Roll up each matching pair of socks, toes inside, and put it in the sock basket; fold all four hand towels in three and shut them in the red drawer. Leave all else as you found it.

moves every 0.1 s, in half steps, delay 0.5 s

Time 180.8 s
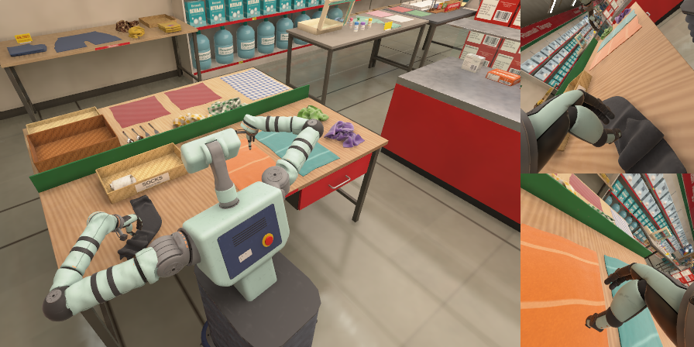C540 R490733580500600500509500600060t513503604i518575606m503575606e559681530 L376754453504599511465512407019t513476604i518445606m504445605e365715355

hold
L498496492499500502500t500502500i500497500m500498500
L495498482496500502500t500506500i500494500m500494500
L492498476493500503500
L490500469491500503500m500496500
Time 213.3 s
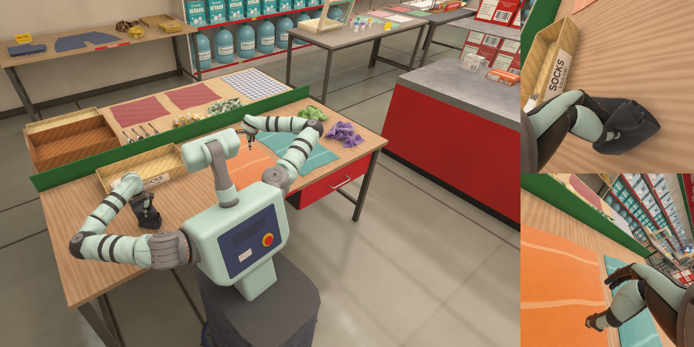C540 R490733580500600500509500600060t513503604i518575606m503575606e559681530 L380759480497591458495458409004t512476605i518460605m503460606e357717408

L502504487478506504500
L501502488481504504500
L501502491484502502500
L500502493489502502500
hold
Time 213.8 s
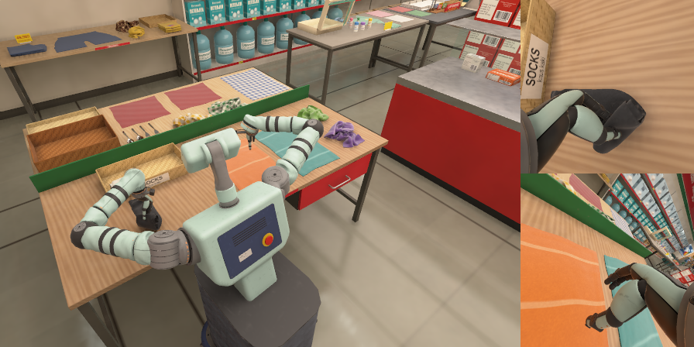C540 R490733580500600500509500600060t513503604i518575606m503575606e559681530 L379759475494578438492438422004t512476606i518460605m503460606e357712414

hold
hold
L501496498498500499500
hold
hold
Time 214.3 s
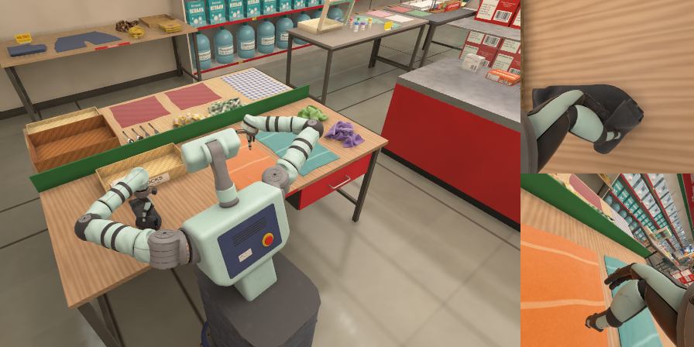C540 R490733580500600500509500600060t513503604i518575606m503575606e559681530 L379760472490567426491425434004t512476606i518460605m503460606e359709419

hold
L501494498497500501500
L500490500493498503500
L499486504489498502500
L500482507486498503500
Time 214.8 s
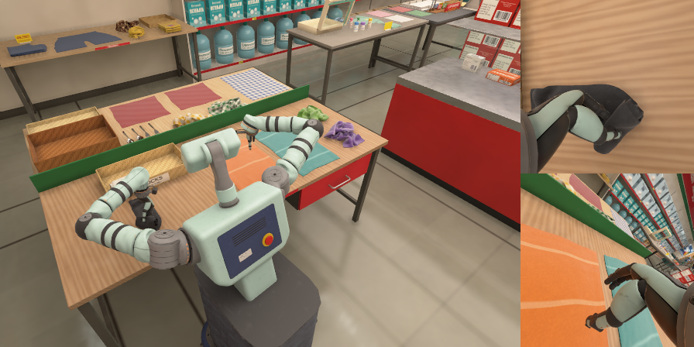C540 R490733580500600500509500600060t513503604i518575606m503575606e559681530 L379760472490566425491425435004t512476606i518460605m503460606e359709420

L500480507484496502500
L500478507482496502500
L500478507482496502500
L501480506486498503500
L501484503489498502500
L499488502492498502500
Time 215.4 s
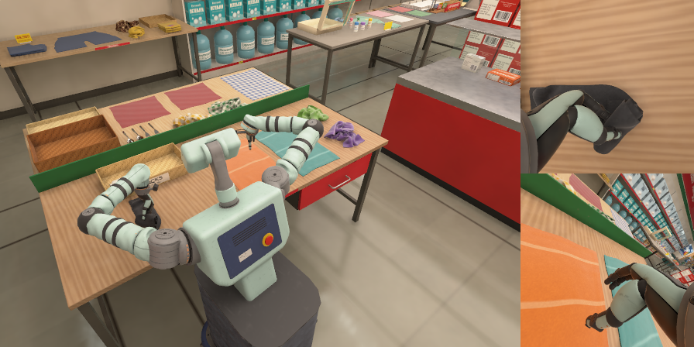C540 R490733580500600500509500600060t513503604i518575606m503575606e559681530 L379757473490560420493420441004t512476606i518460605m504460606e361706424

L500492500
hold
hold
hold
hold
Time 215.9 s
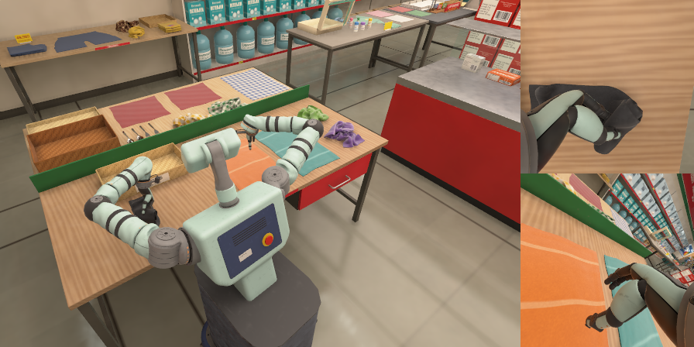C540 R491733580500600500509500600060t513503604i518575606m503575606e559681530 L379752476492547412496412453004t512477606i518460605m504460606e365700432

L498498496
hold
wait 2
L500502500498498499500
L498504506498494499500
L498506511500492500500
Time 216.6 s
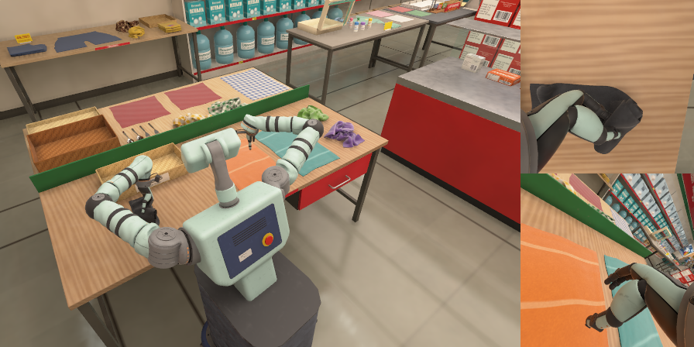C540 R491733580500600500509500600060t513503604i518575606m503575606e559681530 L379751476492546411496411454004t512477606i518460605m504460606e365699433

L497508515502490501500
L495510518502486501500
L494510520504484501500
L494510520507486500500e508524510
L492510519511486502500
L493510517511484502500
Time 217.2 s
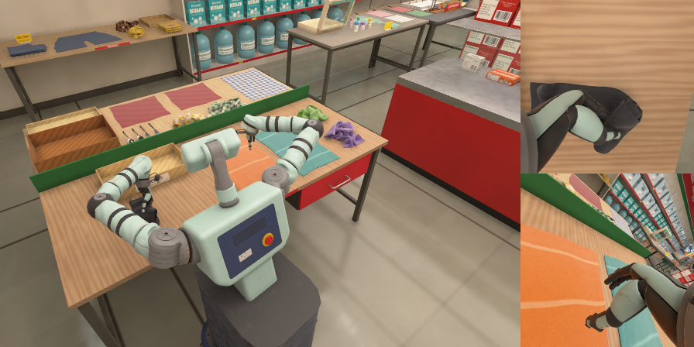C540 R490733580500600500509500600060t513503604i518575606m503575606e559681530 L379753477495545411497411455004t512477606i518460605m504460606e366700435

L494508515512484501500
L495508511513488502500
L496506509517492504500
L497506505518494502500
L496506502515496503500
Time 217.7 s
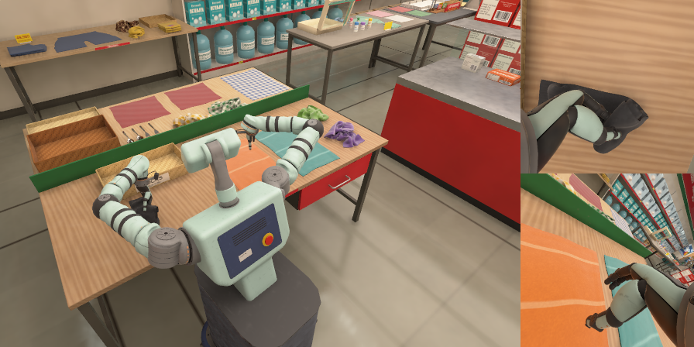C540 R490733580500600500509500600060t513503604i518575606m503575606e559681530 L377756484507550413504413451004t512477606i518460605m504460606e368704437

L499504502511496502500
L500502500509498501500
hold
hold
hold
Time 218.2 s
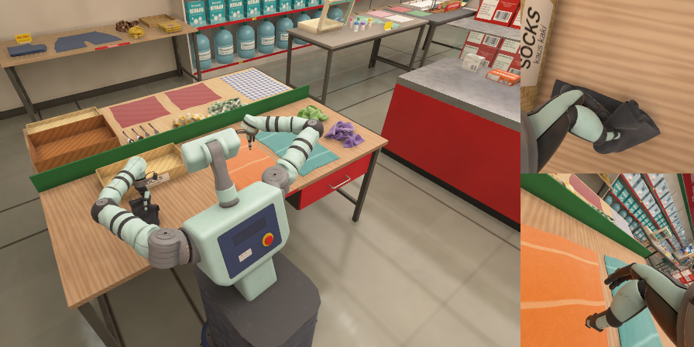C540 R491733580500600500509500600060t513503604i518575606m503575606e559681530 L376760488515561422512421440004t512477606i518460605m503460606e366707435

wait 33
L502498494
L502498489500504500500
L503496485500506500500
L502496482500508500500
L505498479500510500500
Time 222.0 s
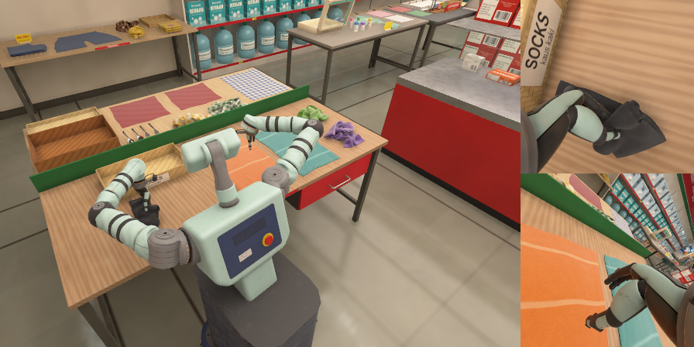C540 R490733580500600500509500600060t513503604i518575606m503575606e559681530 L376761489515566426513425435004t512476606i518460605m503460606e365708432

L504498476500510500500
L504496476501510498500
L503496478503510499500
L503498478504510501500
L504500476506510499500
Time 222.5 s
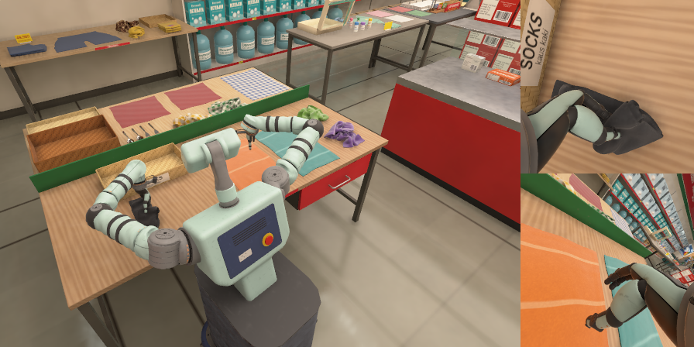C540 R490733580500600500509500600060t513503604i518575606m503575606e559681530 L377761486511566426510425435004t512476606i518460605m503460606e364708430

L503502478506510499500
L502500479504508501500
L501500484504506501500
L501500488503504499500
hold
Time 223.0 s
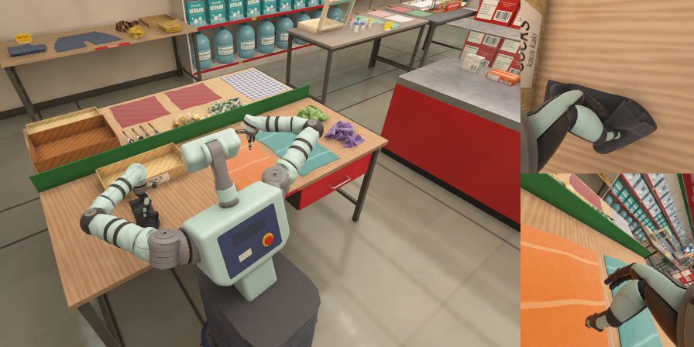C540 R490733580500600500509500600060t513503604i518575606m503575606e559681530 L377761480504568427504427432004t512476606i518460605m503460606e361709425

hold
hold
hold
L501498498504500501500t505462483i497521488
L500496500507500500500t503471488i498513493m501506495
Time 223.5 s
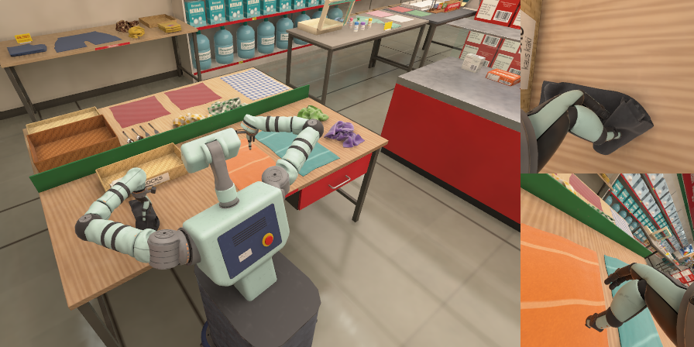C540 R490733580500600500509500600060t513503604i518575606m503575606e559681530 L378762476499571429499429429004t512476606i518460605m503460606e359710419

L500496500510500500500t501489497i500496500m500492499
L500498500510500500500t500502499i500485501m500485499
L500498500507500500500t500504499i499484500
L499496502507500500500t501506499i499485499m499487499
L499496502507500500500i499492499m499493500
L500498500507500500500t500501500i500498500m500497500
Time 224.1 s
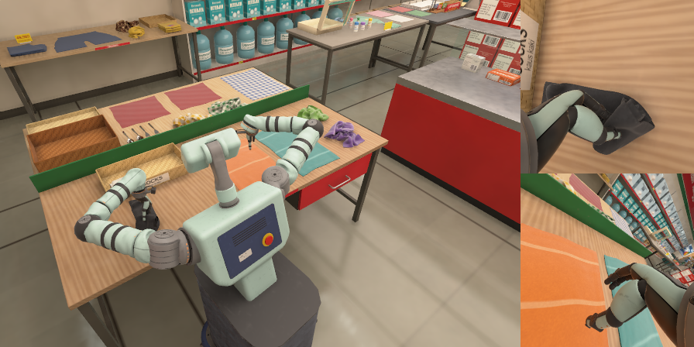C540 R490733580500600500509500600060t513503604i518575606m503575606e559681530 L378762477499573432499432427005t512476605i518459605m504459606e359710419

hold
Lt500498500i500499500m500499500
Lt501493499i500502499m500502500
Lt501489498i500505499m500503499
L501496498503500499500t501490498
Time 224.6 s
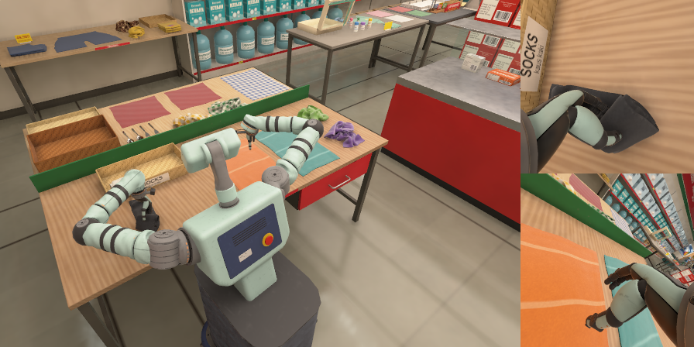C540 R490733580500600500509500600060t513503604i518575606m503575606e559681530 L377762478499578437499437422026t513480604i517440605m503441605e358711416

L501496503506500499500t500499500i500501500m500499500
L500494507510500500500t499512502i500491501m500491501e503516499
L501492513514500500500t499520502i500486501m500487501
L502490516520500499500
L502488508524500500500t500511500i500493500
L499482502527500499500
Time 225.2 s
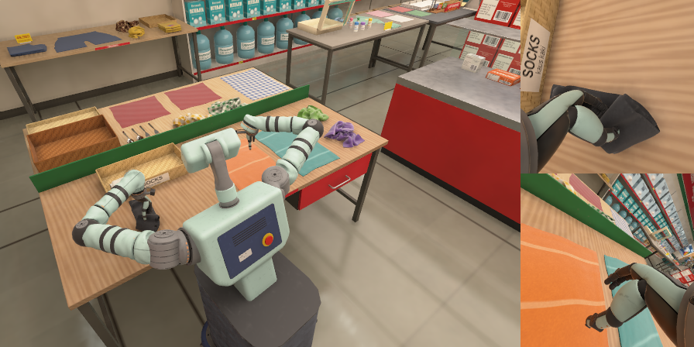C540 R490733580500600500509500600060t512503604i518575606m503575606e559681530 L378762478499579439499439421015t514471603i517445604m504444604e358712415

L499474497527500499500
L501466496527500499500
L502466494527500499500
L500470493527500499500
L500478490527502499500
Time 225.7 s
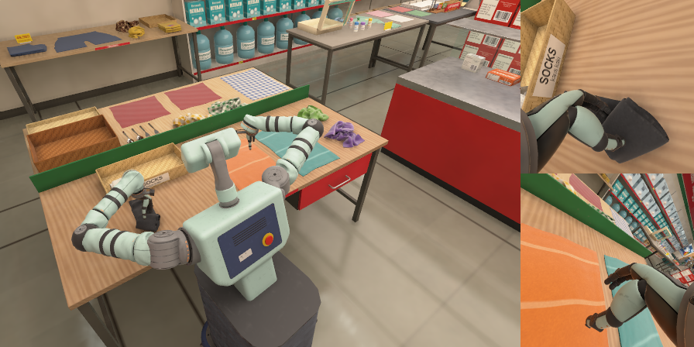C540 R490733580500600500509500600060t513503604i518575606m503575606e559681530 L378761482499588452499452412045t513489605i518432605m504431605e357715412

L500486486526504498500
L500490476526506498500
L501492467526508498500
L501494462523506499500
L501496462521506497500
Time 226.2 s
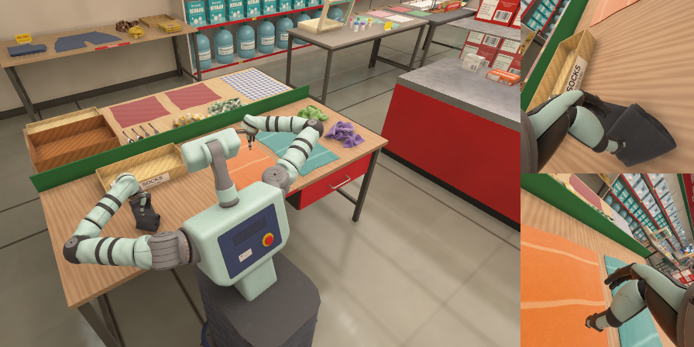C540 R490733580500600500509500600060t513503604i518575606m503575606e559681530 L378754482500597477499477403047t513491605i518431605m504431605e355716400

L501498467517504497500
L500498476511502498500
L502498487506502499500
hold
hold
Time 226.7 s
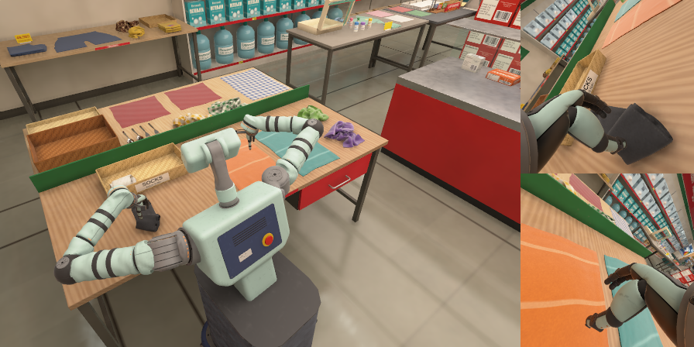C540 R490733580500600500509500600060t513503604i518575606m503575606e559681530 L378751476500600501493501400048t513491605i518431605m504431605e356718383

hold
hold
hold
L501496498
hold
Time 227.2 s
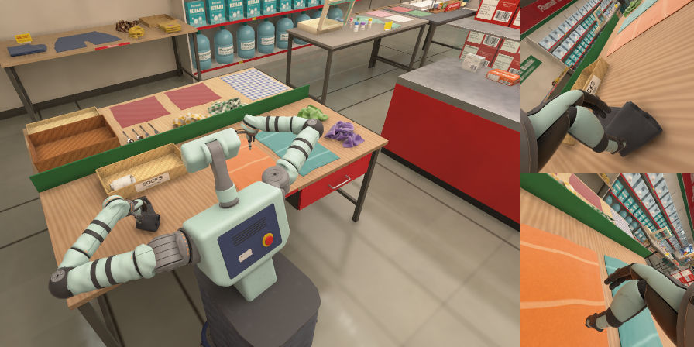C540 R490733580500600500509500600060t513503604i518575606m503575606e559681530 L378751472501599510491510401048t513491605i518431605m504431605e358718373

hold
L505504496504500501500t500502500i500498500m500497500
L509512494510502500500t500503500i500497500
L508518491516502498500t500503500m500497500
L508524491517502500500
L508532496513502499500
L504536501
L502534501500500500500e508538506
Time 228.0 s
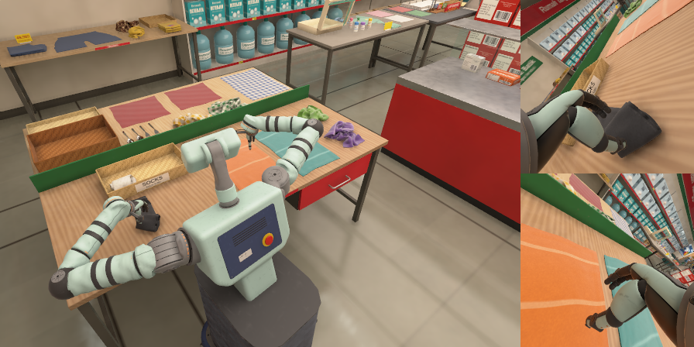C540 R490733580500600500509500600060t513503604i518575606m503575606e559681530 L379752471501599512491512401049t513491605i518430605m504430605e358718372

L502530501e507534507
L502524501
L500516500
L500508500
hold
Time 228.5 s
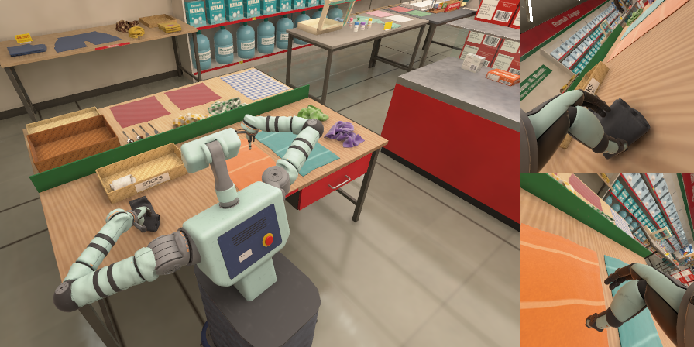C540 R490733580500600500509500600060t513503604i518575606m503575606e559681530 L380761471502597522489522403053t513494605i518428605m504428605e362725367

hold
L500498500t500497500i500503500m500503500
L502498501t500495500i500505500m500505500
L501498503m500505500
L501498503t500496500i500505500m500505500
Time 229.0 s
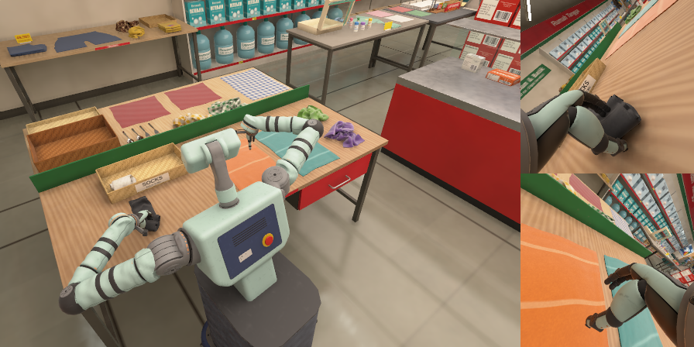C540 R490733580500600500509500600060t513503604i518575606m503575606e559681530 L380766472502598522489522403054t513494605i518428605m504427605e363731367

L502500501t500496500i500505500m500505500
L502500501t500496500i500505500m500505500
L501500503t500496500i500505500m500505500
Lt500496500i500505500m500505500
L500500500t500496500i500505500m500505500
L502500501t500496500i500505500m500505500
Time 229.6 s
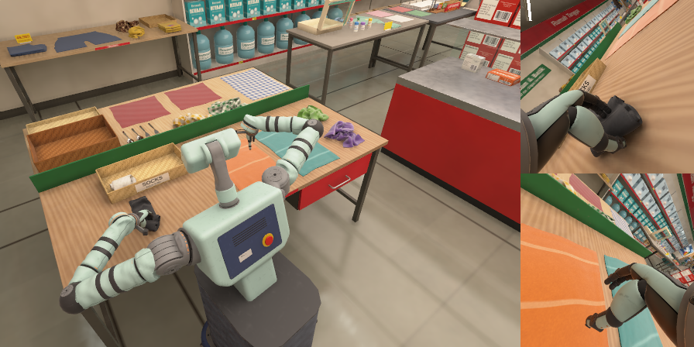C540 R490733580500600500509500600060t513503604i518575606m503575606e559681530 L380766473503598522489522403045t513489605i518432605m504432605e363731368

L501502503t500495500i500506500m500505500
Li500506500m500505500
L500502500t500495500i500506500m500505500
L502502501t500495500i500507500m500505500
L501502503t500495500i500508500m500506500
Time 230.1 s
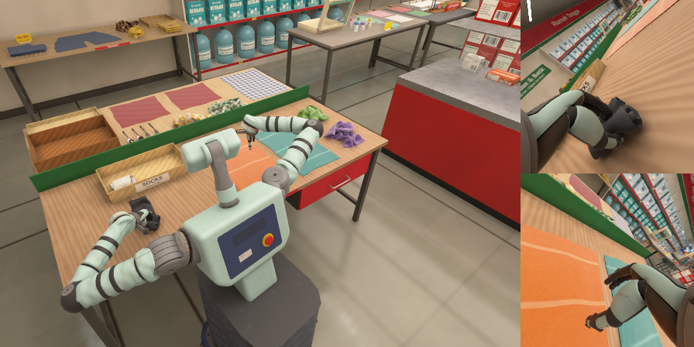C540 R490733580500600500509500600060t513503604i518575606m503575606e559681530 L381766474502597522489522403035t513484605i518437606m504437605e363732369

Lt500495500i500509499m500506500
L500502500t500494500i500510499m500506500
L502504501t500494500i500505499m500506500
L502504501t500493499m500507499
L500504500t500492499m500505499
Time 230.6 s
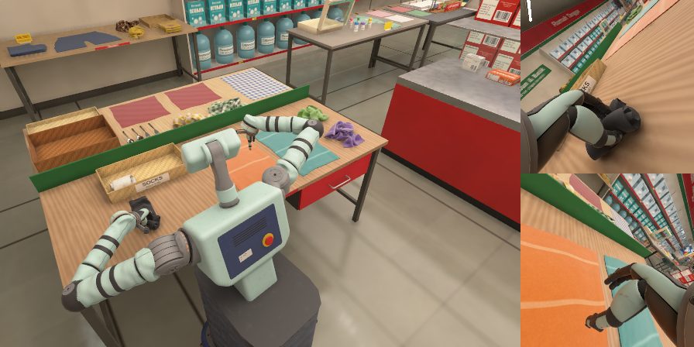C540 R491733580500600500509500600060t513503604i518575606m503575606e559681530 L381766475502597522489522403025t513479605i518442606m504442606e363733370

Lt500492499m500501499
hold
Lt501493498i500507498m500504499
Lt502481492i499515495m500509497
Lt504471486i499522491m500513495
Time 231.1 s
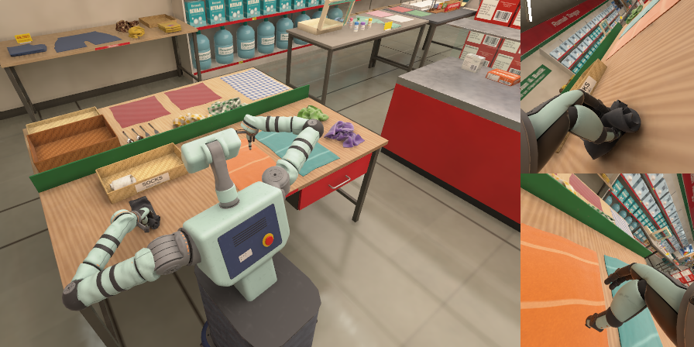C540 R491733580500600500509500600060t513503604i518575606m503575606e559681530 L381766476502597522489523403015t513474605i518447606m504447606e362733372

Lt504469483i498523489m501513494
Li500522490m501512495
Lt505471484
hold
L501502498494500501500t504471484
L502498501490498500500i499522490
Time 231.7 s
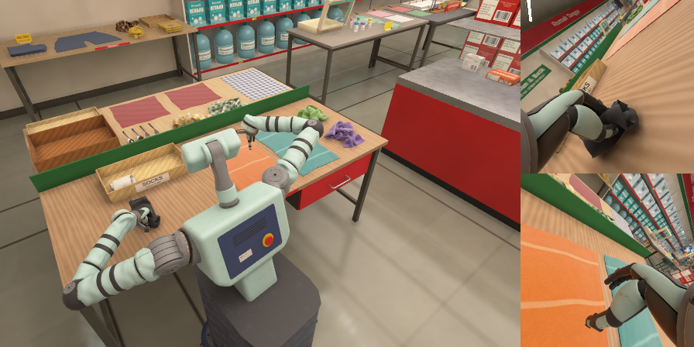C540 R490733580500600500509500600060t513503604i518575606m503575606e559681530 L381766476502597522489522403006t512468604i516449606m503449605e362733372

L502492501486496500500
L502490501482494502500
L502486504477492501500t504470484
L501482506477492501500m500511495
L501482506477494501500
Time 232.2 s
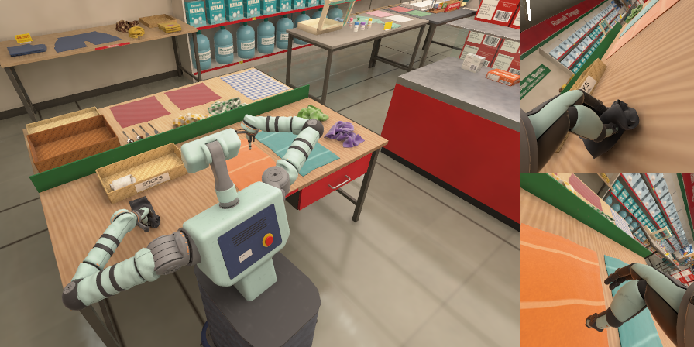C540 R490733580500600500509500600060t513503604i518575606m503575606e559681530 L381766476502598521489521403005t513468604i517450605m504450605e362733372

L501482506476494500500
L500482507476492500500
L499484509477488501500i499521490
L498484511478488500500
L498484511479488498500t505468483
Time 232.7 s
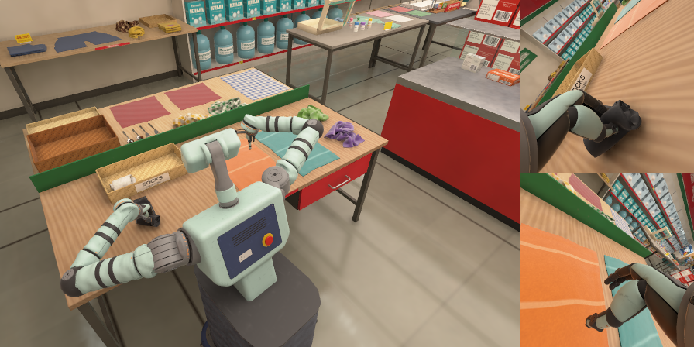C540 R490733580500600500509500600060t513503604i518575606m503575606e559681530 L381763477500600504495504400005t513468604i517451605m504451605e358728381

L495484511479486498500
L494484513479486498500
L494486513479488498500
L495490514479488498500
L493494514479486498500
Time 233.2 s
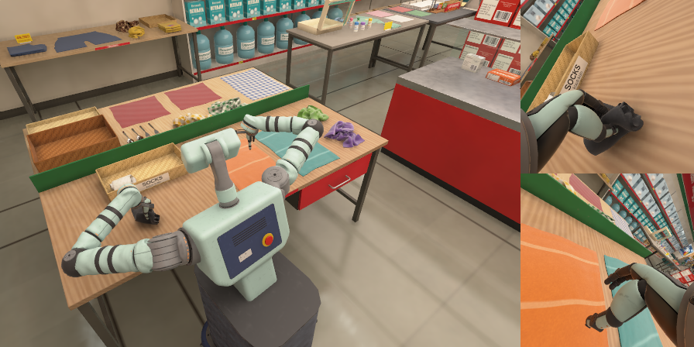C540 R490733580500600500509500600060t513503604i518575606m503575606e559681530 L380759479501598482504482402005t512469605i518452605m504451605e356721394

L493496514479486498500
L493496514481486497500
L491498513482484495500m500510496
L491500513483484493500
L490500515485484494500
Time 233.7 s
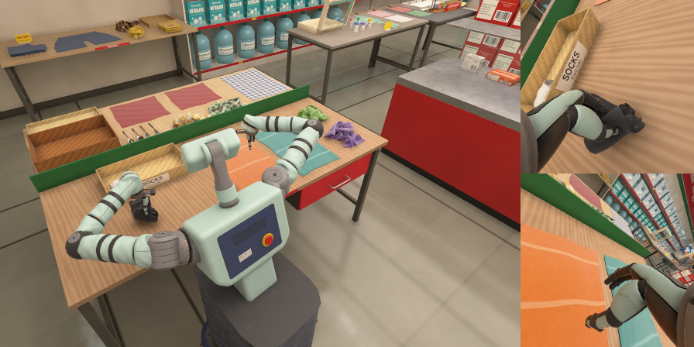C540 R490733580500600500509500600060t513503604i518575606m503575606e559681530 L379756482507593463515463408005t512470605i519453605m504452604e356715407

L490502515483486496500
L490502515482486495500t506466482
L487504515482484495500i498519491m500510495
L487506515485484494500
L488512514489484495500
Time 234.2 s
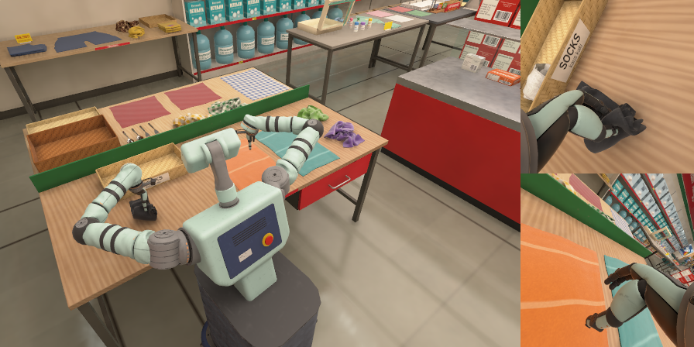C540 R490733580500600500509500600060t513503604i518575606m503575606e559681530 L377756486518584448525445420005t511470605i519454605m504452604e358710417

L489518509491486496500
L491516506494488498500
L494510506497492498500
L499504502498496499500
L499500497m502510496
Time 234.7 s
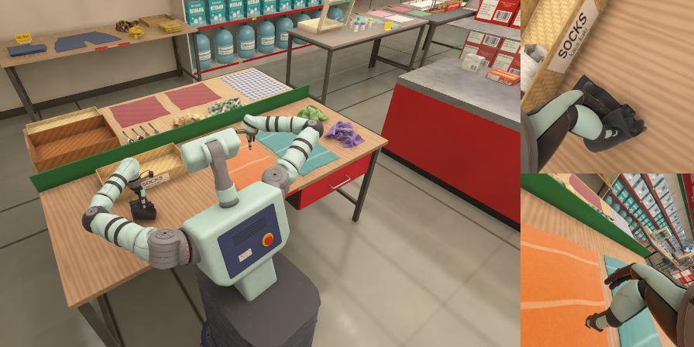C540 R490733580500600500509500600060t513503604i518575606m503575606e559681530 L374757491531573439532431435005t510471605i517454604m503452604e362709428

hold
hold
hold
hold
hold
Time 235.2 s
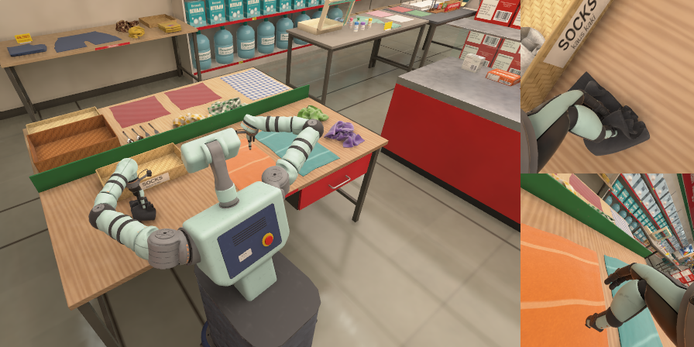C540 R490733580500600500509500600060t513503604i518575606m503575606e559681530 L372761493539568438536427442005t509471605i517455604m502453604e365710432

L500498500
L499498502502500501500
L497498505
L494498506503500502500
L494498506
L497500505503500502500
L498500503
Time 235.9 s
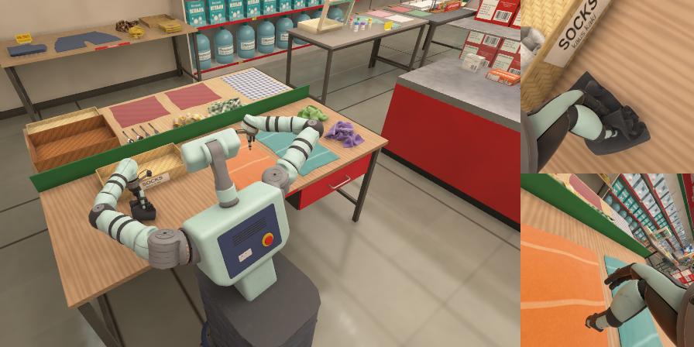C540 R490733580500600500509500600060t513503604i518575606m503575606e559681530 L372761493539568438536427442005t509471605i517455604m504452604e365710432

L497498501
hold
hold
hold
L500496500503500502500t507469485i500516492m499509496
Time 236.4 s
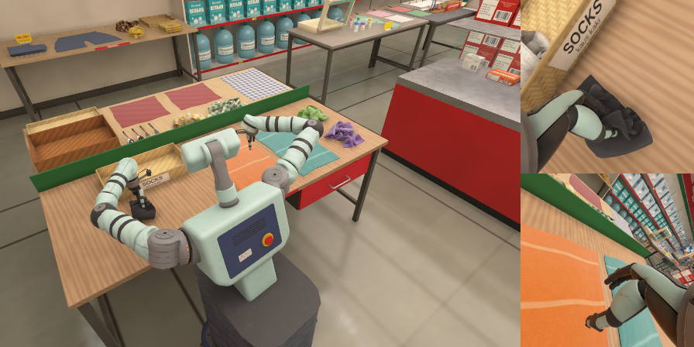C540 R490733580500600500509500600060t513503604i518575606m503575606e559681530 L370762496538570440538429440005t509471605i517455604m504452604e366711433

L500496500505500503500t505483493i500505497m499501498
L498496499506500502500t504501498i501492500m499493500
L498498499506500502500t504508500i501488501m500490501
L500498500507500504500t504509500i501488501m500491501
L498496499507500504500t502509500i501491501
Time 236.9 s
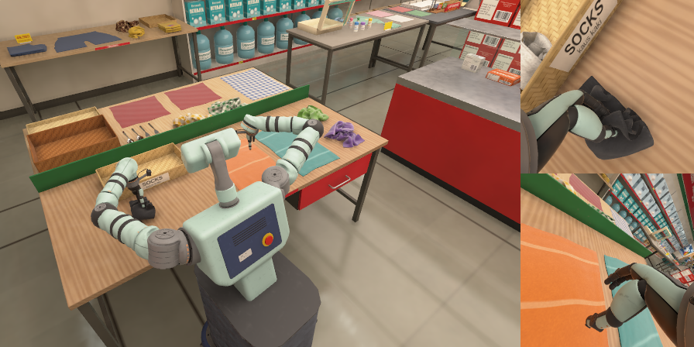C540 R490733580500600500509500600060t513503604i518575606m503575606e559681530 L370762496537571440538430440005t509471605i517455604m504452604e366711434

L498496499505500503500t501504500i500497500m500498500
L498498499505500503500t500501500i500501500
Lt500499500m500501500
Lt500498500i500501500
L501496498t500494499i500502499
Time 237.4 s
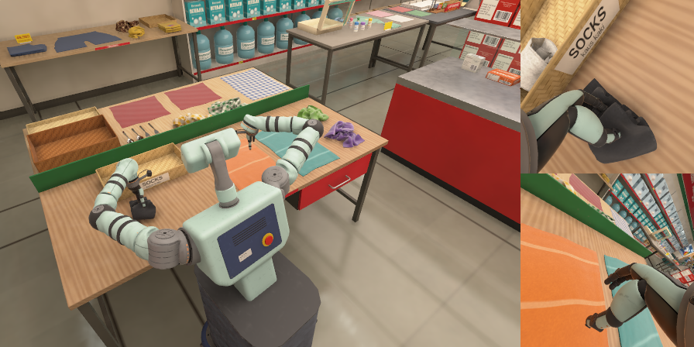C540 R490733580500600500509500600060t513503604i518575606m503575606e559681530 L369762497535576445540435436023t513478604i517443605m503442605e365711432

Lt500490498i500505499m500503499
Lt500492498i500504499m500502499
L497496501503500502500t500499500i500499500m500499500
L495494504509500504500t500512502i500490501m500491501
L493492510514500507500t499520502i500483501m500485501
L491490513517500511500t500519501i500485501m500486501
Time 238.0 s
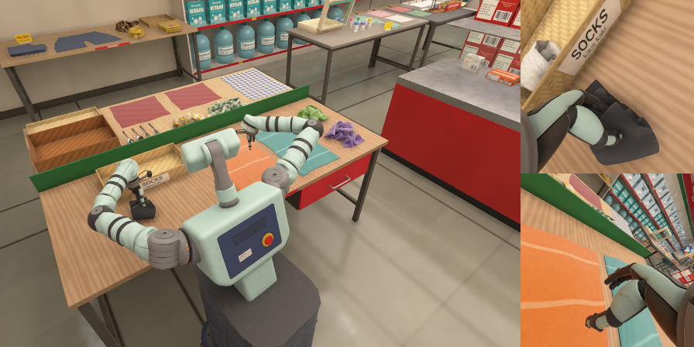C540 R490733580500600500509500600060t512503604i518575606m503575606e559681530 L369762497533578447541437434024t513478604i518442605m503442605e364711431

L494486508521500512500m500491500
L496482502524500514500
L499474497524500514500
L502466494524500514500t500501500
L503462492524500514500
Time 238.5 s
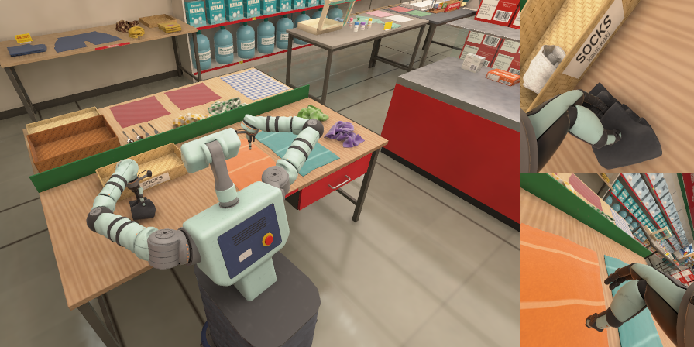C540 R490733580500600500509500600060t513503604i518575606m503575606e559681530 L368762499531582451543443431032t513481605i518437605m503436605e363712429

L503464492524500514500
L504470491524502514500
L506478487523506513500e490514464
L508484477523508513500
L512486467522508510500
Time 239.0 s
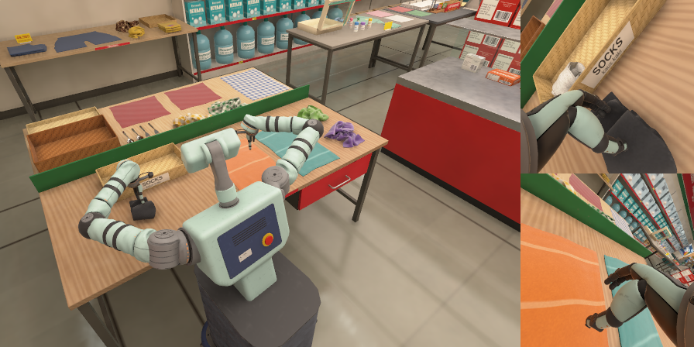C540 R490733580500600500509500600060t513503604i518575606m503575606e559681530 L367756501518594470550465420053t513494605i518428606m503427605e360711421

L514488461520508509500
L515490460518506510500
L514494466514506507500
L511496473511504505500
L507498486505502503500
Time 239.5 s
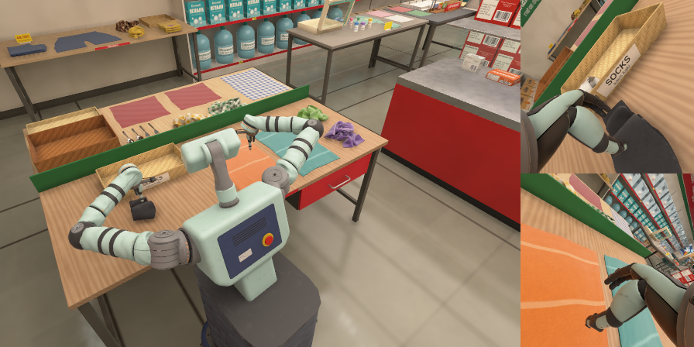C540 R490733580500600500509500600060t513503604i518575606m503575606e559681530 L368750499504600492550491414054t513494605i518428606m503427605e356711410

L503498495
hold
hold
L503500492503504499500
L506504487506508502500
